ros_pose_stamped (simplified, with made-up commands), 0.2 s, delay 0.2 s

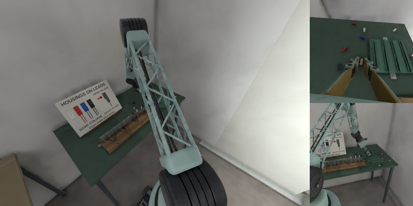R 757 -612 31, -6 -53 -85, -99 11 0, 19. Camera 35 145 820, 49 -58 -65, -76 -64 0
pose: {position: {x: 0.7572, y: -0.6116, z: 0.0306}, orientation: {x: 0.642, y: -0.715, z: 0.185, w: 0.205}}
gripper: {position: 0.0191}

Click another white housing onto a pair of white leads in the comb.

pose: {position: {x: 0.7599, y: -0.6041, z: 0.0279}, orientation: {x: 0.602, y: -0.668, z: 0.291, w: 0.327}}
